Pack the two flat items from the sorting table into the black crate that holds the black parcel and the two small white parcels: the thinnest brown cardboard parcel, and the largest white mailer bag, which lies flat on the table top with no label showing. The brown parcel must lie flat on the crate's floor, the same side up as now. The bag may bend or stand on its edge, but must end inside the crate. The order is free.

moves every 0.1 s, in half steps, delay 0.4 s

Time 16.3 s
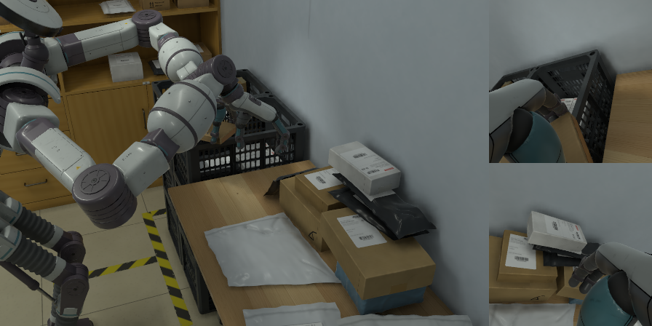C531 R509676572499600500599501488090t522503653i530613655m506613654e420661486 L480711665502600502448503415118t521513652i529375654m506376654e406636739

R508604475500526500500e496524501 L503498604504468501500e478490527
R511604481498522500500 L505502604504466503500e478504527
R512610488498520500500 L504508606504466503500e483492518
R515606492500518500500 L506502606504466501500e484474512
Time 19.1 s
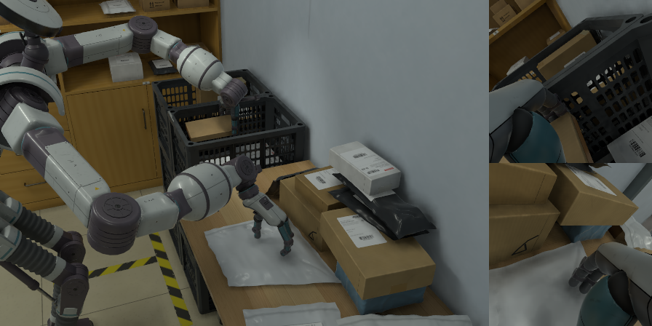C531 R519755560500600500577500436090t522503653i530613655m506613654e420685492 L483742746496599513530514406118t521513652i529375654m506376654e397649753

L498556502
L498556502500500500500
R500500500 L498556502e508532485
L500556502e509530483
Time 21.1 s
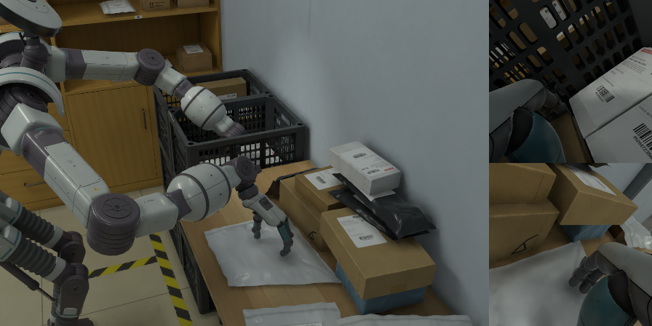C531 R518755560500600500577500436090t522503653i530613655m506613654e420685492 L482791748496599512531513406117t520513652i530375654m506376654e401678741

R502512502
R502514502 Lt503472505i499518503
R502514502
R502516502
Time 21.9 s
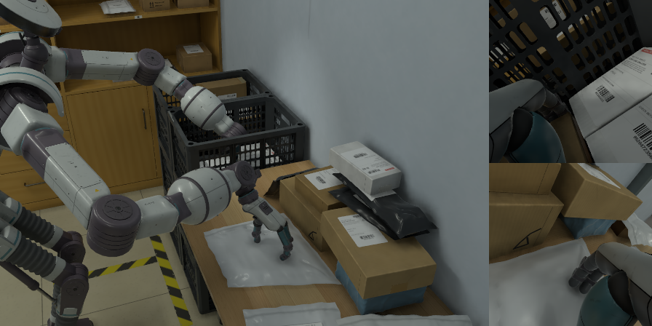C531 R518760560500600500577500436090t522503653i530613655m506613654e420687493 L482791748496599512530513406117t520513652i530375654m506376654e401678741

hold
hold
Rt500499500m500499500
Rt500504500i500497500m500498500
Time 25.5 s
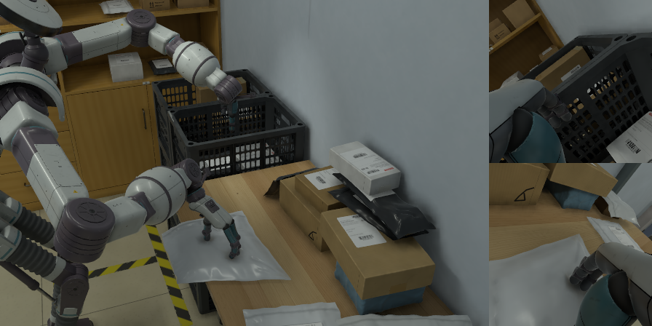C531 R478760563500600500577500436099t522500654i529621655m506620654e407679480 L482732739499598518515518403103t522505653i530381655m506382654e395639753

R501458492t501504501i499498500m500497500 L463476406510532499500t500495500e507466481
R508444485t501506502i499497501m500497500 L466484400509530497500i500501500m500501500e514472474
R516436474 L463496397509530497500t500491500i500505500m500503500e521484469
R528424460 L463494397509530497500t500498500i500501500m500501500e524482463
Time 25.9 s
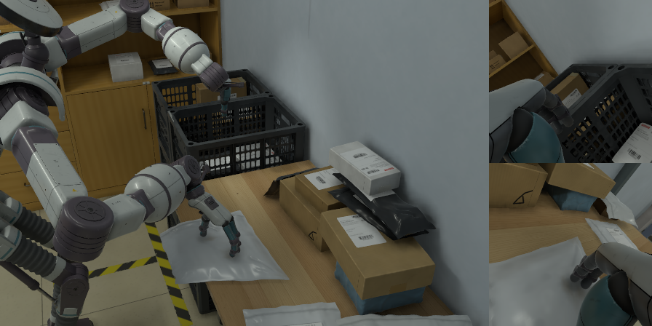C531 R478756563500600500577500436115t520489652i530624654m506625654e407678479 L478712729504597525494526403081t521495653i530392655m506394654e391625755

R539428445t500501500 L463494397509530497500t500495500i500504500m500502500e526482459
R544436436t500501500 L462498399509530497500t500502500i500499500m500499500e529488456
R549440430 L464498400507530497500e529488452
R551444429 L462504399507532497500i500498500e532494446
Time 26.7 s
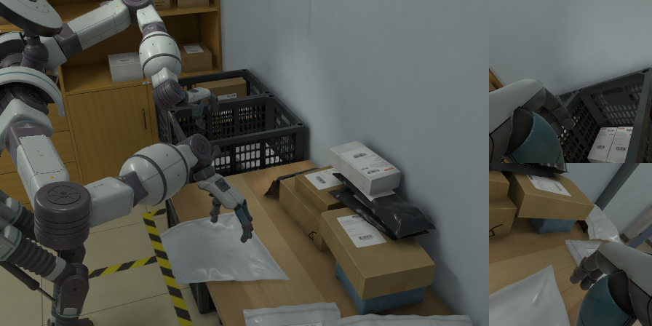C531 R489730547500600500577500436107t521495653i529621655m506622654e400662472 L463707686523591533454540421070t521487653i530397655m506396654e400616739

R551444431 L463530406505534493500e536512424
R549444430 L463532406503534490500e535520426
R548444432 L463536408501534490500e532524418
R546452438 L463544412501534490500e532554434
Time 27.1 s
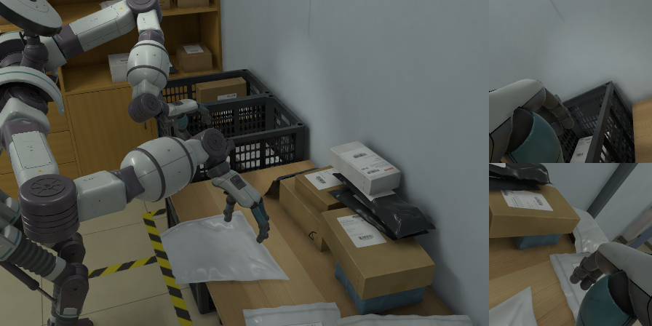C531 R498719534499600500577501436107t521495653i529621655m506622654e395656469 L456709666533589532440546435071t521488653i530396655m506396654e408616726

R538460449e502504502 L467546412501534490500e530594464
R528470464e502496502 L468548414501534490500e527616482
R515486484 L466550416502536488500e518622485
L466552416500536488500e511620483
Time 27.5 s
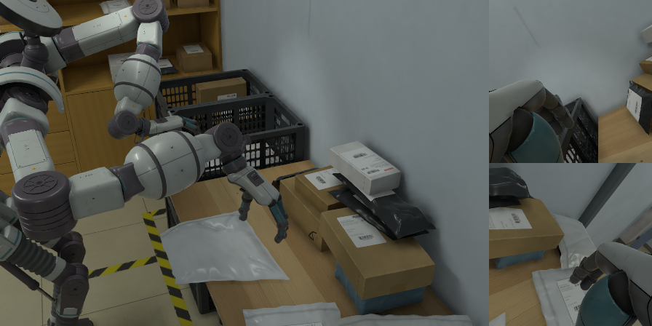C531 R511705517499600500577501436107t521495653i529621655m506622654e394654468 L448716643548584524428554456071t521488653i530396655m506396654e416619708

L466554416500536488500e504616484
L468552416500536488500e496616487
R500500500 L468552416500536488500e491610491
L468552416500536488500e487606494
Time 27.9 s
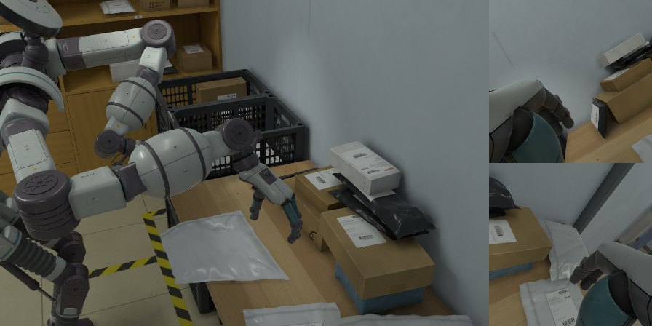C531 R517698508499600500577501437107t521495653i529621655m506622654e395654469 L441726623559580512424560477071t521488653i530396655m506396654e422642701

L470554417500536488500e480606499
L472554417499534490500e473606504
L480556416499534490500e466606509
L486560417499532490500e460606512
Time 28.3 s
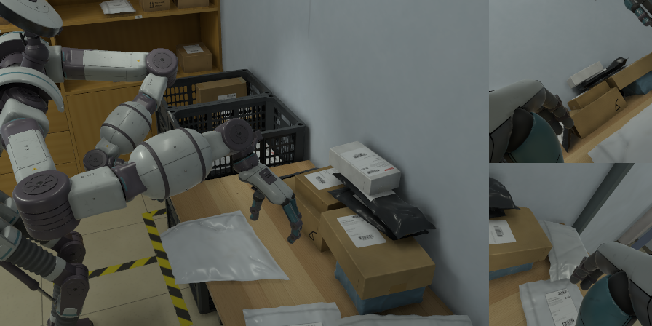C531 R517699508500600500577500436107t521495653i529621655m506622654e395654469 L434737603567574496426567498071t521488653i530396655m506396654e422666697

L494564418497530491500e454606511
L502564419497528491500e448604512
L511566425497524493500e442602512
L516562434497522493500e440594507
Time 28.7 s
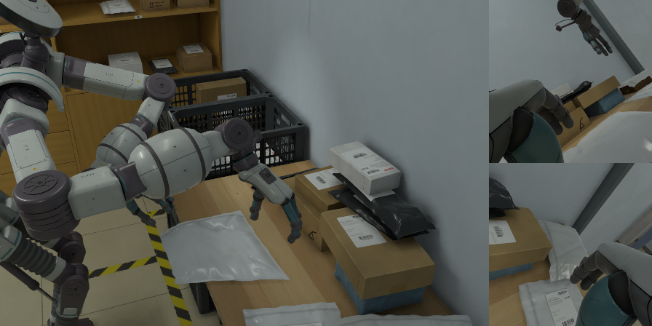C531 R517699508500600500577500436107t521495653i529621655m506622654e395654469 L428748584570569480433573516072t521488653i530396655m506396654e417689696

L516552448497516495500e449576503
L515540464498512498500e462552500
L513522484e479526503
L506510499e493508505
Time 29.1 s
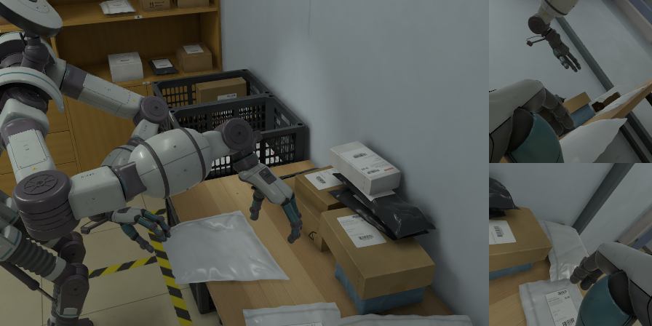C531 R517699508500600500577500436107t521495653i529621655m506622654e395654469 L428761565569564467442577528072t521488653i530396655m506396654e406712696

Le497500504
hold
L506502503t500497500i500502500m500502500
L519500507t500494500i500505500m500505500e487512516
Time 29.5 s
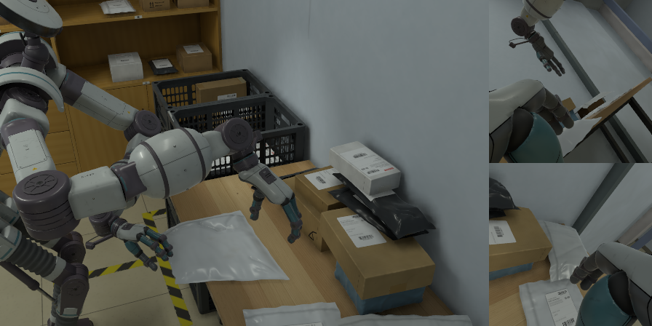C531 R517699508500600500577500436107t521495653i529621655m506622654e395654469 L430769556568562461447578532072t521488653i530396655m506396654e398724696

L537498512e476524529
L550498518498500500500t500495500i500505500m500505500e468528536
L555498522t500496500i500505500m500505500e479514531
L550498520i500505500m500505500
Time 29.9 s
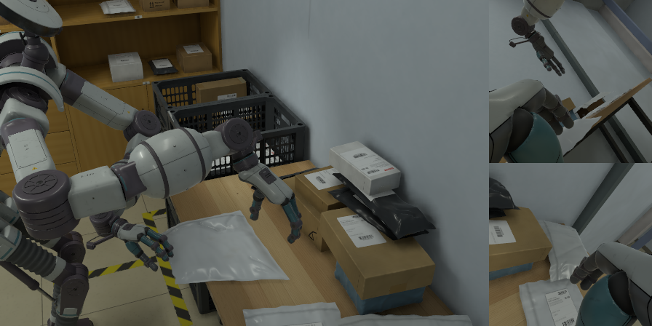C531 R517699508500600500577500436107t521495653i529621655m506622654e395654469 L431770556567562460447578532071t521488653i530396655m506396654e397724696

L540498514t500497500i500505500m500505500
L523498507t500497500i500505500m500505500
Lt500496500i500505500m499504500
Lt500496500i500505500m499504501
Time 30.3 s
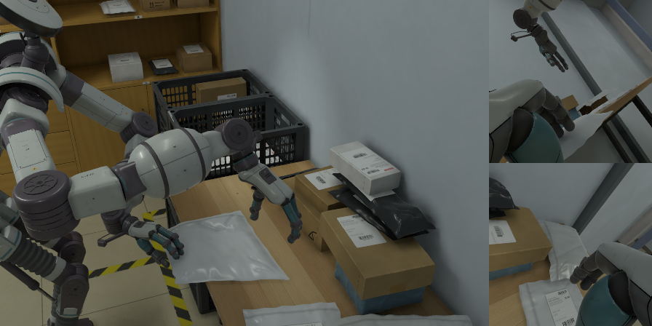C531 R517699508500600500577500436107t521495653i529621655m506622654e395654469 L441769560567562460446578532058t521481653i530403655m506403654e392728702

Lt500496500i500505500m499504501
Lt500496500i500505500m500504500
Lt500496500i500505500m500505500
Lt500496500i500505500m500505500
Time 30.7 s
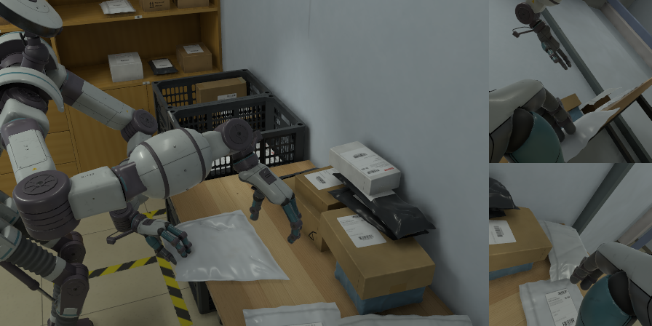C531 R517699508500600500577500436107t521495653i529621655m506622654e395654469 L446769561567562460447578532047t522477653i530410655m506411654e393727704

Lt500496500i500506500m500504500
Lt500496500i500506500m500504500
Lt499495500i500506500m500504500
Lt499495500i500506500m500504500
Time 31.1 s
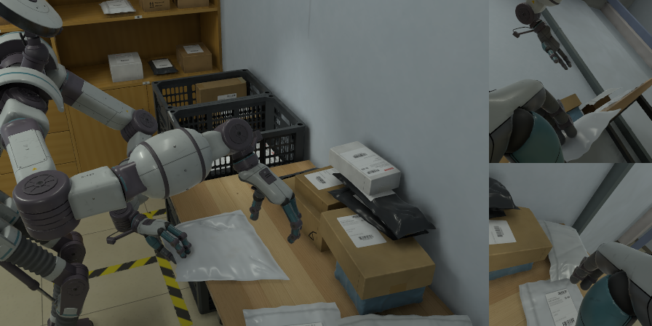C531 R517699508500600500577500436107t521495653i529621655m506622654e395654469 L446769561567562460447579532036t522473653i530416655m506417654e393727704

Lt500495500i500506500m500504500
Lt500495500i500506500m500505500
Lt500494500i500506500m500505500
Lt500494500i500507500m500505500
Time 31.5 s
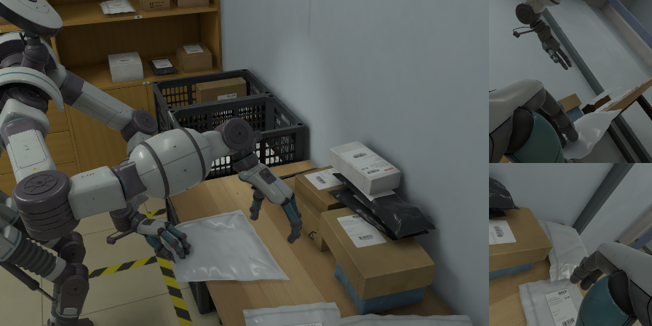C531 R517699508500600500577500436107t521495653i529621655m506622654e395654469 L446769562567562460447579532025t522468653i530423655m506422654e393727704

Lt500494500i500507500m500506500
Lt500493499i500507499m500507499
Lt500492500m500507499
Lt500492498i500507498m500504498
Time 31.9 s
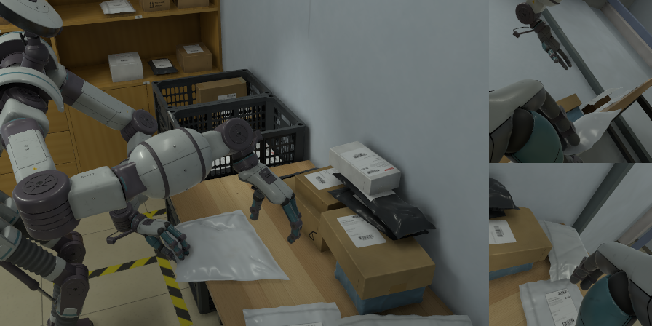C531 R517699508500600500577500436107t521495653i529621655m506622654e395654469 L446769562567562460447579532015t522464654i530430655m506426655e393727704

Lt501481494i499513495m500508496
Lt502472490i499518493m500512495
Lt503470489i499519492m500513495
hold
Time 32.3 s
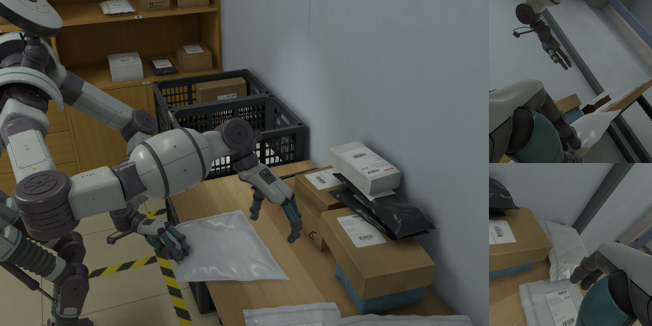C531 R517699508500600500577500436107t521495653i529621655m506622654e395654469 L446769562568562460447579532007t522460654i530436655m506429656e393727704

Lt499470489m501510495
Lt499467488m501509496
hold
Lt510465488
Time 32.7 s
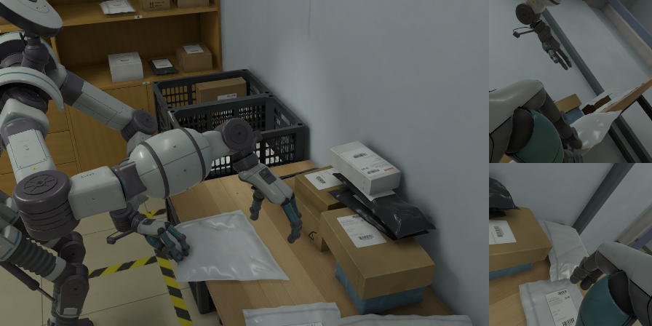C531 R517699508500600500577500436107t521495653i529621655m506622654e395654469 L446768562568562460447579532003t523458654i531438655m505431655e393727704

Lm501509496
hold
hold
hold
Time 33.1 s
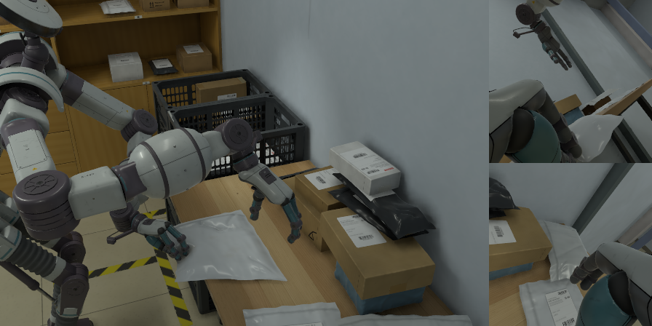C531 R517699508500600500577500436107t521495653i529621655m506622654e395654469 L446768561568562460447579532000t511461654i528450650m506434654e393727704

Lt509471490
hold
hold
hold
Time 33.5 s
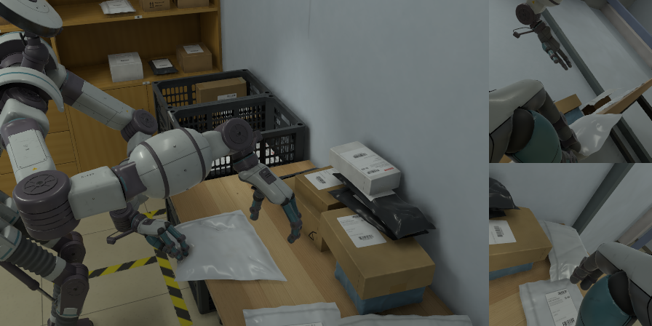C531 R517699508500600500577500436107t521495653i529621655m506622654e395654469 L446768562568562460447579532000t515457653i528440654m506432655e393727704

hold
hold
hold
hold
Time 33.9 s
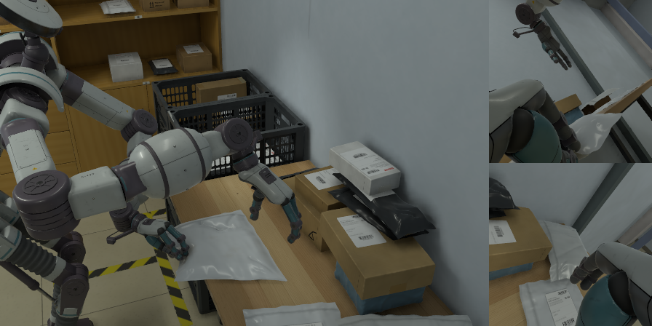C531 R517699508500600500577500436107t521495653i529621655m506622654e395654469 L446769562568562460447579532001t516456653i528438654m506432656e393727704

hold
hold
hold
hold
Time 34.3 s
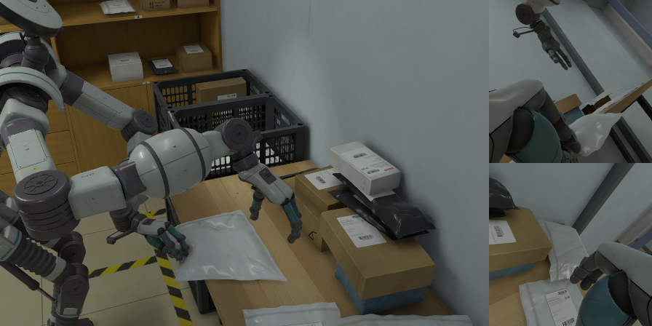C531 R517699508500600500577500436107t521495653i529621655m506622654e395654469 L446769562568562460447579532000t515458653i528442653m506432655e393727704

hold
hold
hold
hold
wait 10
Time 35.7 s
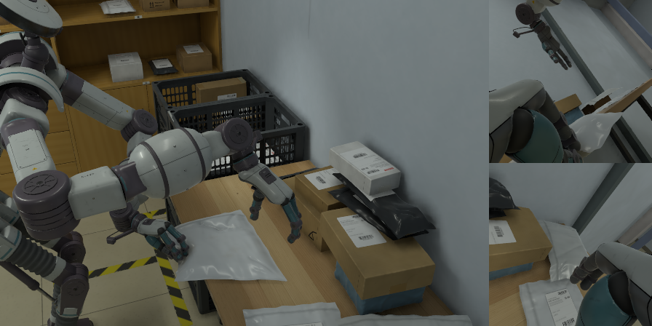C531 R517699508500600500577500436107t521495653i529621655m506622654e395654469 L446769562568562460447579532002t522459654i528439654m506433655e393727704

hold
hold
Lt503467488
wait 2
L502476500499498504500e508490501
L504448503501494506500e516480504
L505422505501490508500e520474503
L507408505501488508500e522472501
L511396508499488510500e524468500
L510394512498486512500e525468498
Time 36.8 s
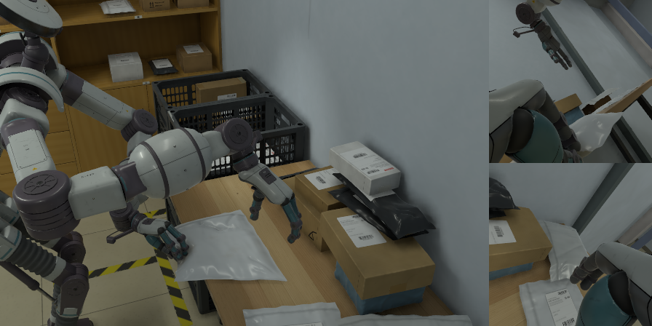C531 R517699508500600500577500436107t521495653i529621655m506622654e395654469 L446767562567562460446578531002t521460655i528440654m506435654e393726704

L512392516498484512500e525468496
L511394520496484512500e523470495
L512396528494484511500e518472499
L513398534492482511500e516474498
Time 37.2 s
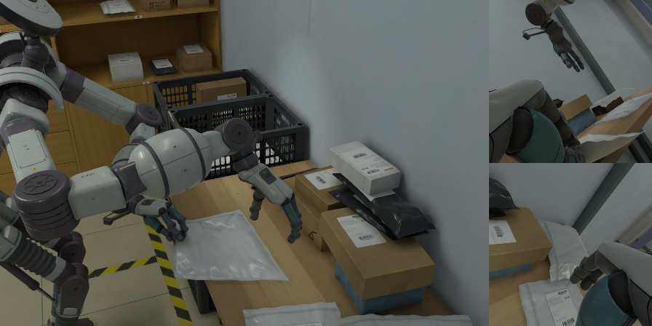C531 R517699508500600500577500436107t521495653i529621655m506622654e395654469 L447748563566567465439574527000t527458655i528437655m506440652e398720705

L516400541492480513500e516474500
L518402545490480513500e514476500
L519404549488480512500e512478502
L520408554488480512500e510480501
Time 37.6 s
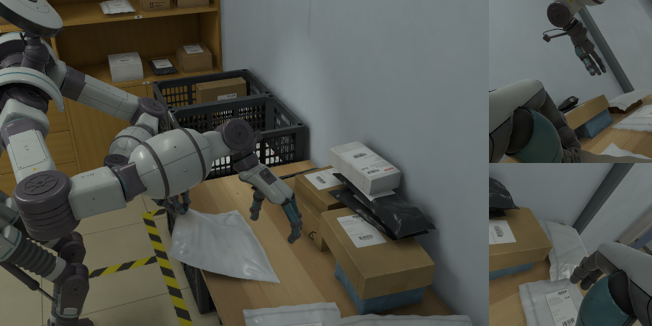C531 R517699508500600500577500436107t521495653i529621655m506622654e395654469 L450725568563572470429569517000t519457654i528439654m506438653e403714705

L520408554488480514500t502474490e512478498
L520408556488478514500e515476494
L520408556488478514500e516474490
L520408554488478512500e518472489
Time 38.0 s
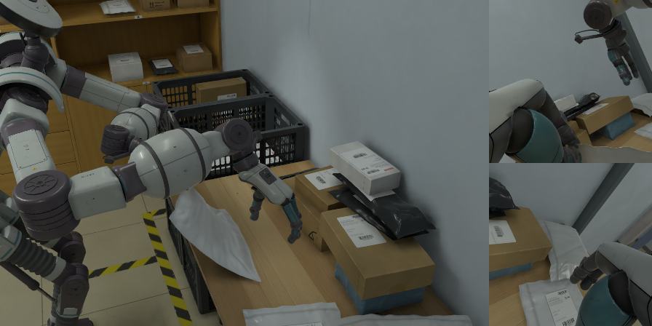C531 R517699508500600500577500436107t521495653i529621655m506622654e395654469 L453704578559576473421562501000t523453653i528433656m506438653e405708706

L520406554488478512500e520468485
L522408556488478514500e524458489
L522410558488478514500e531422511
L521410560488478512500i501525490e533386535
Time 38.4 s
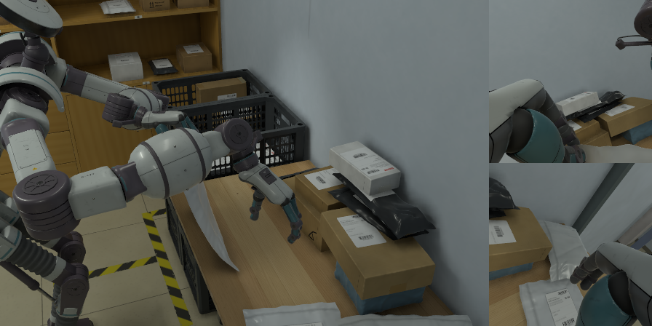C531 R517699508500600500577500436107t521495653i529621655m506622654e395654469 L457685590554580473416551483000t528455654i527433656m506440652e408704706

L519412565486476512500e525372550
L516418571484472512500e514372559
L513426577484470512500e500366569
L512432581484470510500e486360579
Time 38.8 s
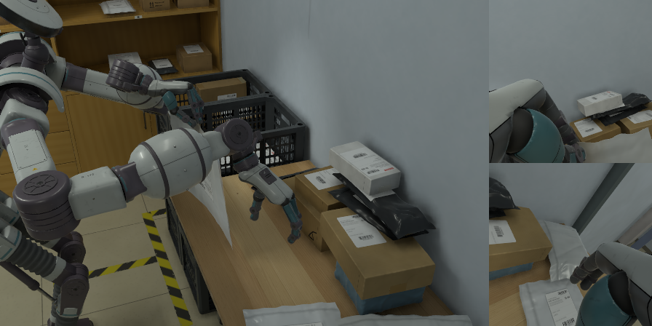C531 R517699508500600500577500436107t521495653i529621655m506622654e395654469 L461666602549583473415539466000t530452653i527432656m506439652e413694706

L510442584483468508500e474370581
L507452586483468506500e467394572
L504462583483468506500e462410567
L502470583483468504500e458424563
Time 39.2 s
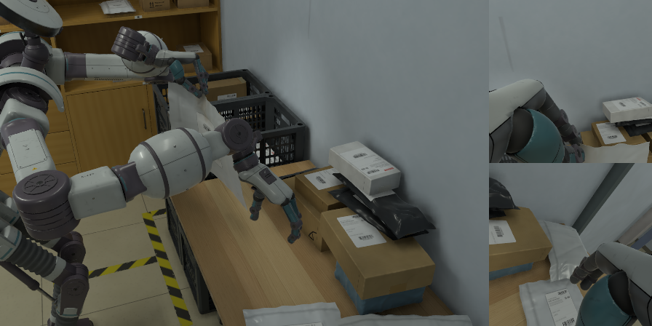C531 R517699508500600500577500436107t521495653i529621655m506622654e395654469 L465649617547584472421527445000t528453653i531432656m506437653e416666719

L503476585484468502500e455434558
L505480590484468502500i497522491e453446556
Re500504502 L507482592484466500500e445440559
L508488596484466500500e437432559
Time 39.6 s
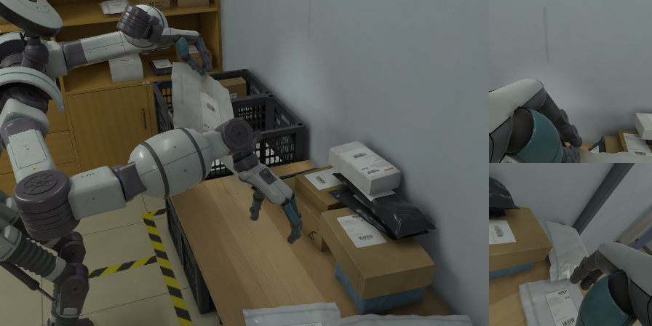C531 R517699508500600500577500436107t521495653i529621655m506622654e395654469 L466638636550582473435515425000t520452652i532434656m506435654e409642735

L512490599484468498500e426424560
L513494601484468496500e423428555
L515498603484468496500e426440550
L519500604485470494500e441474542
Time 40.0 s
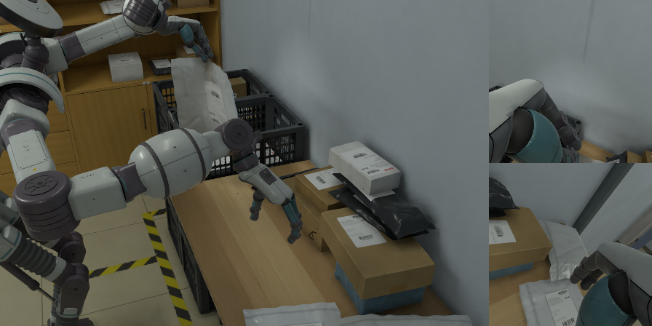C531 R517699509500600500577500436107t521495653i529621655m506622654e395654469 L468634655556579475456503410000t518454653i529436655m506436653e398629748

L521504602487472494500e455508542
L523510601487474492500e466526535
L525508601487472490500e468530536
L524512599487472490500t508477491e474528528
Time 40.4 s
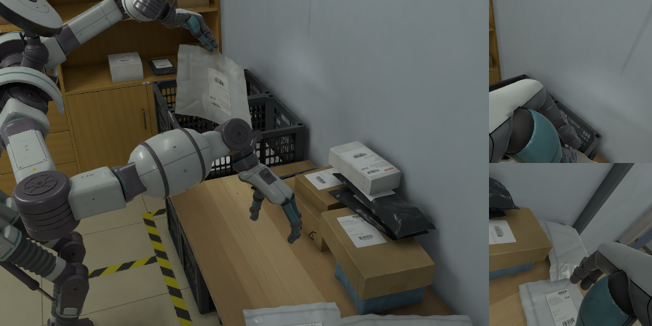C531 R517699508500600500577500436107t521495653i529621655m506622654e395654469 L471633677564574480479492403000t517451652i529433656m506439652e382615760

L524512599487474490500e469526530
L526516599487474492500e476526523
L526514597489474492500e479526521
L525512589489476490500i500513493e481522517
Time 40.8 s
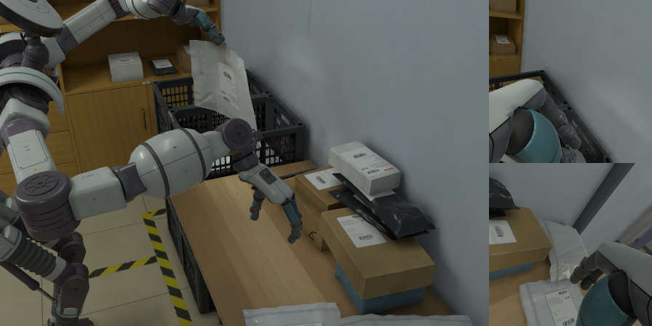C531 R517699509500600500577500436107t521495653i529621655m506622654e395654469 L477635700572568487499482402000t517449651i529440654m506438653e373619769

L519510574491480493500i500512493e486514512
L514506555495484495500
L506502529t506486495i501509495m500504498
L501502508500496498500t505494498i501504498m500501500
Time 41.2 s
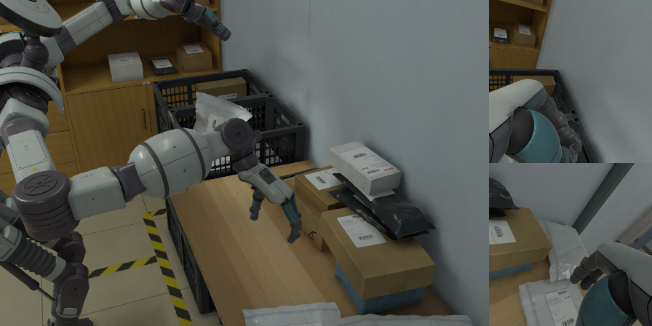C531 R517699508500600500577500436107t521495653i529621655m506622654e395654469 L482637722578563495516472405000t517449651i529441654m506438653e367625774

Lt503502500i501499500m500499501
L500500498500500500500t503504501i501498501m500498501
Lt502503501
hold
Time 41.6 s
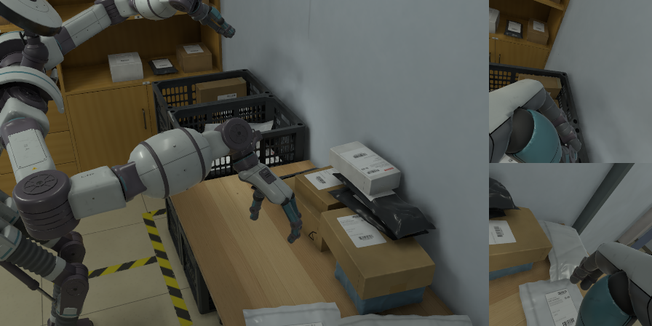C531 R517699508500600500577500436107t521495653i529621655m506622654e395654469 L486638735580559500525467409000t518448651i529439653m506437653e365627777

Lt501496499i500503499m500502500
Lt502486495i499510496m500505498
Lt504478491i499515493m501508496
Lt503485494i499511495m501505497
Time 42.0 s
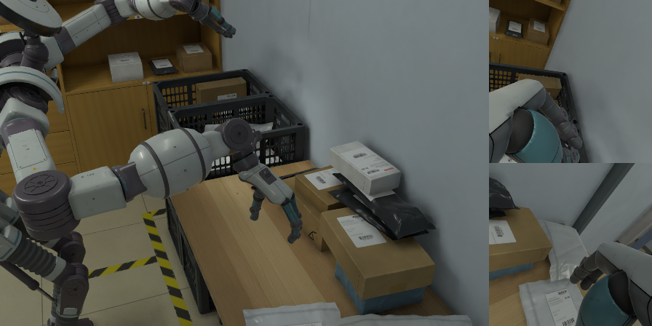C531 R517699508500600500577500436107t521495653i529621655m506622654e395654469 L486638735581559501526466409000t520452652i531436654m506435654e365627777

Lt502494497i498505498m500501499
Lt501502500i497499500m499499500
Lt500505501i499497501m499498501
hold
Lm500499501
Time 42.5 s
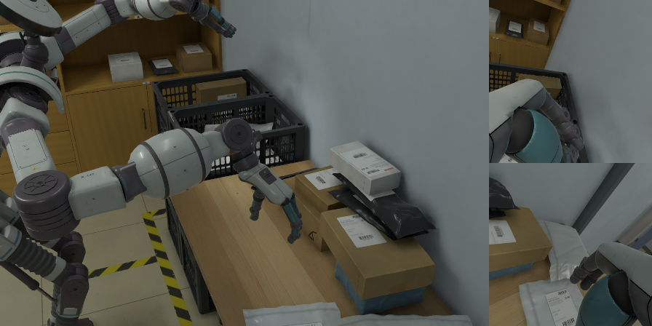C531 R517699508500600500577500436107t521495653i529621655m506622654e395654469 L486638734581559501526466409000t520447650i534439653m506438653e365627777

Lt501497499i499503499m501501499
Lt502486496i499509496m501504498
Lt503478492i498515494m501507497
Lt503483494i499512495
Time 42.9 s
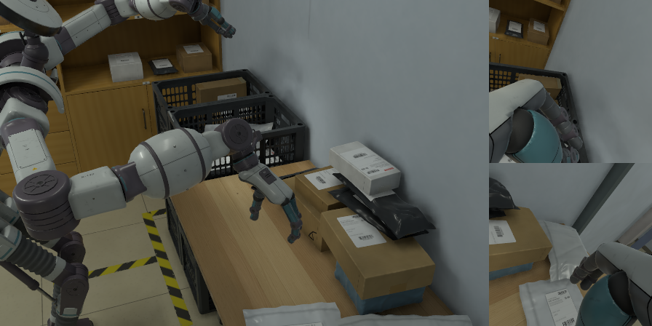C531 R517699508500600500577500436107t521495653i529621655m506622654e395654469 L486638734581559501526466409000t520452651i531436654m505436654e365627777

L492500497t502488495i499508496m500502498
L475500490t501503499i500494500m500492500
L460500484t500522502i501477503m499476504
L452498483t500527503i500472502m500474502
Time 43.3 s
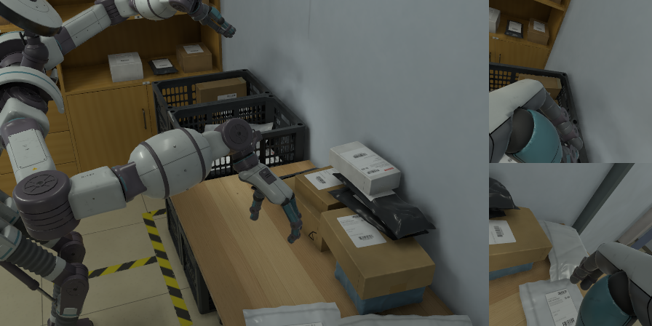C531 R517699508500600500577500436107t521495653i529621655m506622654e395654469 L486638734581559501526466409000t520447650i532438654m506438653e365627777

L452498483t500523502i499479501e478494511
L452500483i498490499e478490509
L454500483i498497499
L456498483
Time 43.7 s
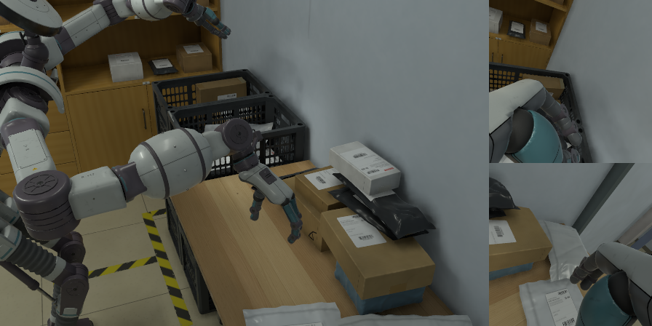C531 R517699508500600500577500436107t521495653i529621655m506622654e395654469 L481638732581559501526466409003t520453650i533430654m506428654e363628778

L468500487t501500501
L485502494
L498502500
Lt501499500i499501500
